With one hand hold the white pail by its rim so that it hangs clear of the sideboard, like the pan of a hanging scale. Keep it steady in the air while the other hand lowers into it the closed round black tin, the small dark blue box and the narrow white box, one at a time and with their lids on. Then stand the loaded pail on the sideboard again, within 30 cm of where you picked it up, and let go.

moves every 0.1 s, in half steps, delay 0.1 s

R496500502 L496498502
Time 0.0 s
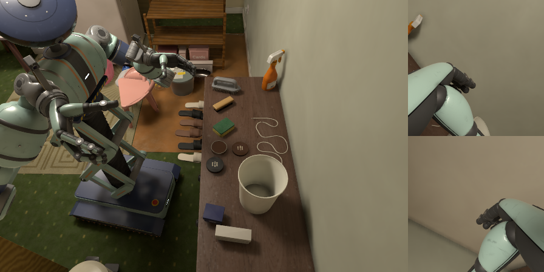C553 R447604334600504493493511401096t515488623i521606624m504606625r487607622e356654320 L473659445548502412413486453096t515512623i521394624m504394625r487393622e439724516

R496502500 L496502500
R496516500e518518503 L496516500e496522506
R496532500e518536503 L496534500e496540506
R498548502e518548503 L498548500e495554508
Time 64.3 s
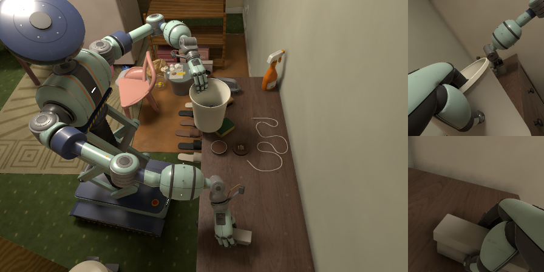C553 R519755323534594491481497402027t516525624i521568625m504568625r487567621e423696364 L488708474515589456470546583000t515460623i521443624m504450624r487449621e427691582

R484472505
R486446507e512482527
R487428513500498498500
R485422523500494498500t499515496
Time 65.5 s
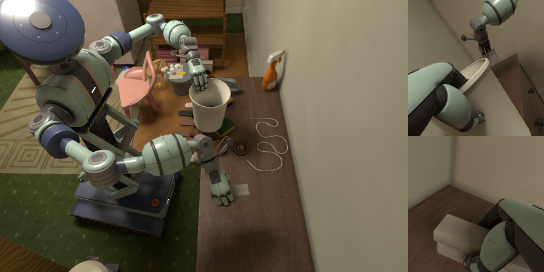C553 R516718352534594503511499401027t515525624i521568625m504568625r487567621e414673352 L488708474515589456470546583000t515460623i521443624m504450624r487449621e427691582

R484432585502474502500e512474525
R486432585502472502500e514472529
R486430585502472502500e514474531
R484432585504474502500e516478533
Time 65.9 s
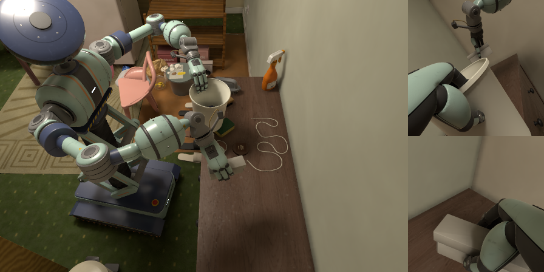C553 R513704369532594510531500405027t515525624i521568625m504568625r487567621e412665353 L488708474515589456470546583000t515460623i521443624m504450624r487449621e427691582

R484434585504474502500e518478537
R484436587502474502500
R484440591502472502500
R484448597502472502500
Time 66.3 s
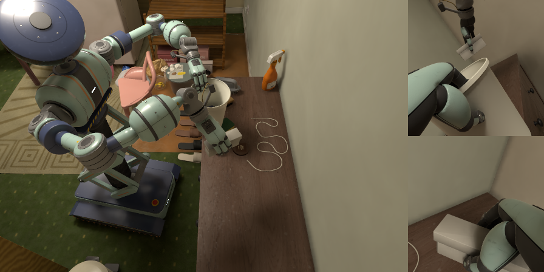C553 R511691388528594518548502412027t515525624i521568625m504568625r487567621e413658357 L488708474515589456470546583000t515460623i521443624m504450624r487449621e427691582

R484458597502472502500
R483466601502472502500e528490552
R483474603502470504500t498515496r501497499e526492554
R483480605500470502500e528496556
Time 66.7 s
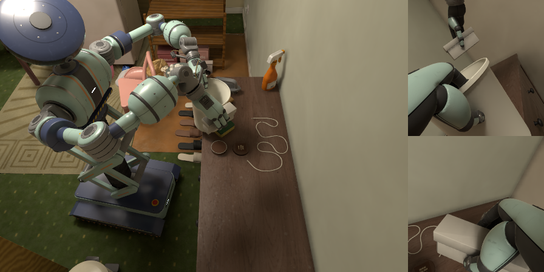C553 R508683409522595524565504424027t515525624i521568625m504568625r487567621e415654364 L488708474515589456470546583000t515460623i521443624m504450624r487449621e427691582

R483490607502472502500
R481496609502474502500
R483506607502474502500
R483510607500472502500
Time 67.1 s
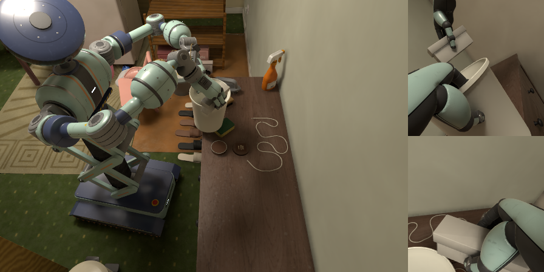C553 R505681432515595529579506439027t515525624i521567625m504568625r488567621e419652374 L488708474515589456470546583000t515460623i521443624m504450624r487449621e427691582

R483512603500474502500e526514564
R482512597502476502500e524514563
R485508577502480502500
R488506555502486502500
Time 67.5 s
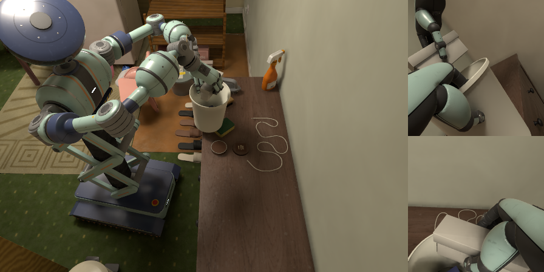C553 R502684453507595531589508455027t515525624i521567625m504568625r488567621e423652385 L488708474515589456470546583000t515460623i521443624m504450624r487449621e427691582

R492502529
R495500510500498500500
R496498500
hold
hold
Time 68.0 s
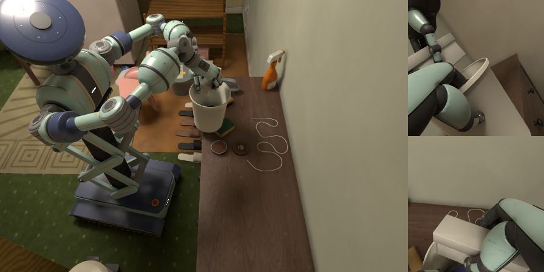C553 R502684458505595532591509459027t515525624i521567625m504568625r488567621e424653389 L488708474515589456470546583000t515460623i521443624m504450624r487449621e427691582

hold
R496500500t500515496i499492498m501496499r500498499
R494500500
R494500500
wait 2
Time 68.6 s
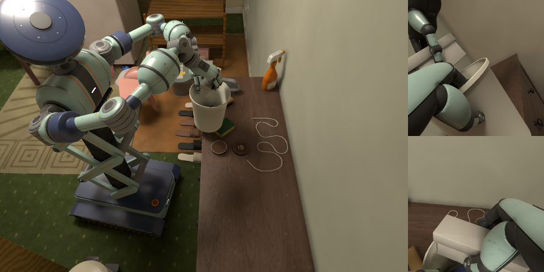C553 R502685458505595532591509459028t515525624i520568625m504568625r488568621e424653389 L488708474515589456470546583000t515460623i521443624m504450624r487449621e427691582

R496518498
R496540496
R496558496
R494566498e514538493
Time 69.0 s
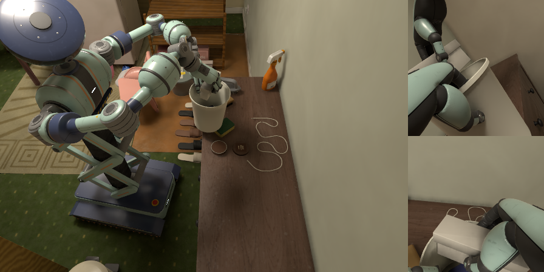C553 R502690457505595532591509459028t515525624i520568625m504568625r488568621e425656388 L488708474515589456470546583000t515460623i521443624m504450624r487449621e427691582

R492570501
R492570501
R494570502
R494568502
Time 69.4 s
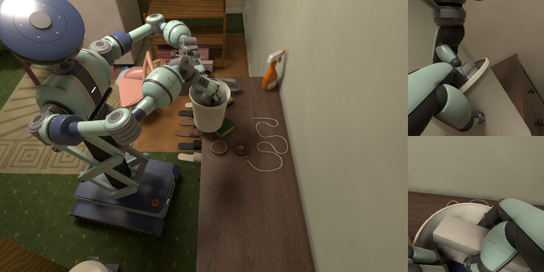C553 R501706457505595532591509459028t515525624i520568625m504568625r488568621e427662385 L488708474515589456470546583000t515460623i521443624m504450624r487449621e427691582

R494556502
R494542500
R494532500e506522506
R494526502t501511498i500494499m500497499r500499500
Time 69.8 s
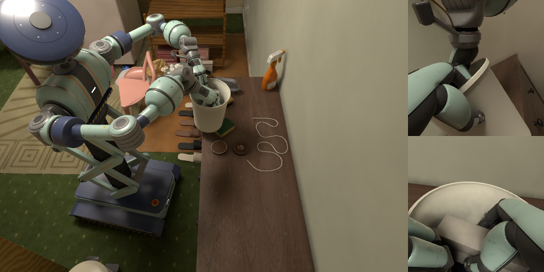C553 R501717457505595532591509459028t515525624i520568625m504568625r488568621e428668383 L488708474515589456470546583000t515460623i521443624m504450624r487449621e427691582

R494514502t500504500i500498500m500499500
Rt500499500i500501500m500501500r500501500
R496498500
Ri500501500m500501500r500501500
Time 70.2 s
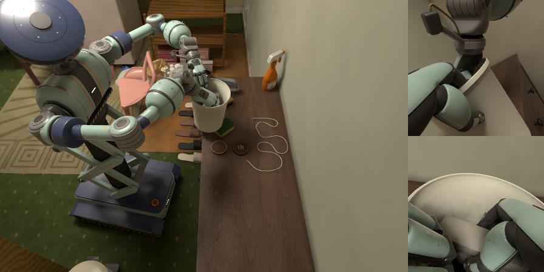C553 R500720458505595532591509459030t515523625i520569625m504569626r488568621e428669383 L488708474515589456470546583000t515460623i521443624m504450624r487449621e427691582

Rt500500499i500501500m500501500r500501500
Rt500497500i500503500m500503500r500503500
Rt500493500i500506500m500507500r500507500
Rt500491500i500509500m500510500r500510500
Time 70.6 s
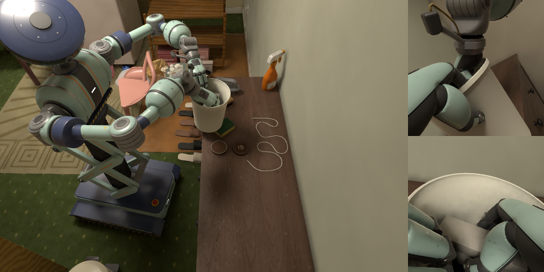C553 R500720458505595532591509459034t515522624i520571625m504571626r488571621e428669383 L488708474515589456470546583000t515460623i521443624m504450624r487449621e427691582

Rt500492500i500508500r500509500
Rt500496500
hold
hold
hold
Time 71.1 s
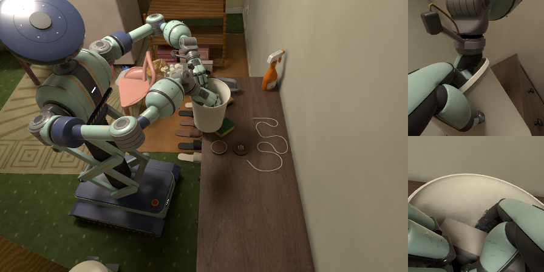C553 R500720458505595532591509459052t515513624i520580625m504580626r488581621e428669383 L488708474515589456470546584000t515460623i521443624m504450624r487449621e427691582

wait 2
R498476500
R498450500
R498424500
R498410502
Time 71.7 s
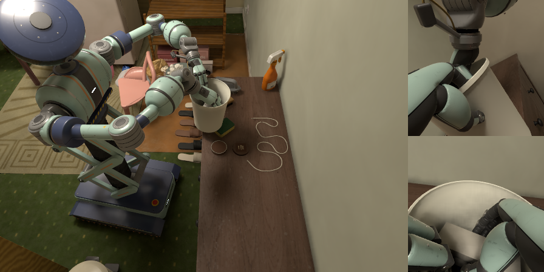C553 R501715457505595532591509458052t515513624i520580625m504580626r488581621e428667383 L488708474515589456470546584000t515460623i521443624m504450624r487449621e427691582

R500402500e496466524
R498404496498500500500i501500500e494464524
R488412475496500498500e488468503
R477426453494500494500
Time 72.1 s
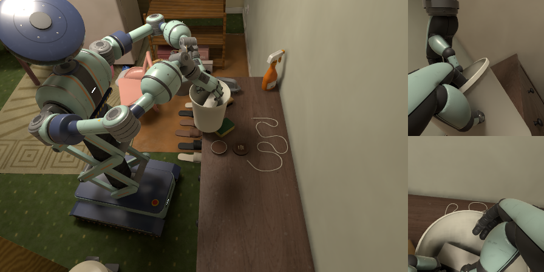C553 R501696457505595531591509458052t515513624i521580625m504580626r488581621e426658386 L488708474515589456470546584000t515460623i521443624m504450624r487449621e427691582

R465452426491502493500
R456474411487502493500 L498496494
R454488405488502495500 L501498478498500498500
R454490407488502495500e465500426 L507498457
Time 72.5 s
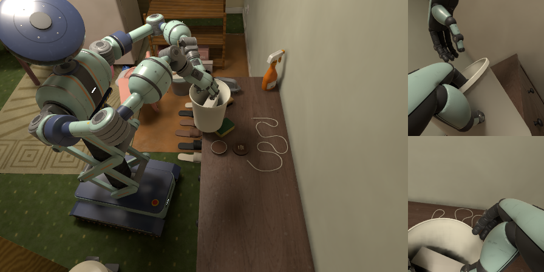C553 R495685443510596525590502457052t515513624i521580625m504580626r488581621e419652375 L488708474515589456470546583000t515460623i521443624m504450624r487449621e427691582

R454490407487502493500e461500428 L512498435
R454490405486502493500e457504431 L515498419498500496500
R452492405486502495500e456510435 L516498413t498480491i499509496r500501500
R454490405488502495500e454512437 L516500413498500496500
